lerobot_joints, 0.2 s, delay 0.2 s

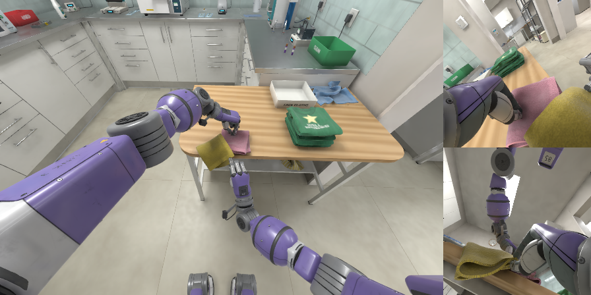R joints 33 14 -53 63 42 73 -25, 480 -37 812, 97 24 -4, 4 1 100, 1, tips 15 34 124, 16 57 126, 6 43 74, -10 40 66. L joints 94 -2 -78 18 120 -58 -83, 625 -53 827, 3 -17 -99, -13 98 -17, 0, tips 12 -41 124, 17 -49 125, 6 -45 63, -10 -43 56. Torso joints 434. Base. Head 0 52. Camera 160 0 1311, 62 0 -78, 0 -100 0
{"right_j1.pos": 32.7, "right_j2.pos": 14.2, "right_j3.pos": -52.5, "right_j4.pos": 62.8, "right_j5.pos": 42.0, "right_j6.pos": 73.3, "right_j7.pos": -25.4, "right_grip.pos": 1, "right_thumb_x.pos": 14.9, "right_thumb_y.pos": 34.4, "right_thumb_z.pos": 124.3, "right_index_x.pos": 16.2, "right_index_y.pos": 56.9, "right_index_z.pos": 125.9, "right_middle_x.pos": 6.1, "right_middle_y.pos": 43.3, "right_middle_z.pos": 74.2, "right_ring_x.pos": -9.8, "right_ring_y.pos": 40.2, "right_ring_z.pos": 66.1, "left_j1.pos": 94.3, "left_j2.pos": -1.8, "left_j3.pos": -78.3, "left_j4.pos": 18.3, "left_j5.pos": 120.4, "left_j6.pos": -58.2, "left_j7.pos": -82.8, "left_grip.pos": 0, "left_thumb_x.pos": 12.4, "left_thumb_y.pos": -40.9, "left_thumb_z.pos": 124.0, "left_index_x.pos": 17.1, "left_index_y.pos": -49.2, "left_index_z.pos": 125.0, "left_middle_x.pos": 6.5, "left_middle_y.pos": -44.9, "left_middle_z.pos": 63.1, "left_ring_x.pos": -10.0, "left_ring_y.pos": -42.8, "left_ring_z.pos": 55.6, "t1.pos": 434.4, "forward.pos": 0.0, "left.pos": 0.0, "turn_left.pos": 0.0, "pan.pos": -0.1, "tilt.pos": 51.7}

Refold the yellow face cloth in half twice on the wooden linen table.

{"right_j1.pos": 32.8, "right_j2.pos": 13.9, "right_j3.pos": -52.6, "right_j4.pos": 61.9, "right_j5.pos": 41.9, "right_j6.pos": 73.8, "right_j7.pos": -25.0, "right_grip.pos": 0, "right_thumb_x.pos": 15.0, "right_thumb_y.pos": 41.5, "right_thumb_z.pos": 124.6, "right_index_x.pos": 17.1, "right_index_y.pos": 47.2, "right_index_z.pos": 124.2, "right_middle_x.pos": 5.8, "right_middle_y.pos": 43.5, "right_middle_z.pos": 74.6, "right_ring_x.pos": -9.8, "right_ring_y.pos": 39.5, "right_ring_z.pos": 66.2, "left_j1.pos": 94.3, "left_j2.pos": -2.1, "left_j3.pos": -78.2, "left_j4.pos": 17.6, "left_j5.pos": 120.5, "left_j6.pos": -58.3, "left_j7.pos": -83.2, "left_grip.pos": 0, "left_thumb_x.pos": 16.2, "left_thumb_y.pos": -53.1, "left_thumb_z.pos": 119.9, "left_index_x.pos": 19.1, "left_index_y.pos": -35.8, "left_index_z.pos": 119.9, "left_middle_x.pos": 6.5, "left_middle_y.pos": -44.9, "left_middle_z.pos": 63.4, "left_ring_x.pos": -10.0, "left_ring_y.pos": -42.8, "left_ring_z.pos": 56.3, "t1.pos": 434.3, "forward.pos": 0.1, "left.pos": 0.1, "turn_left.pos": 0.0, "pan.pos": -0.1, "tilt.pos": 51.7}
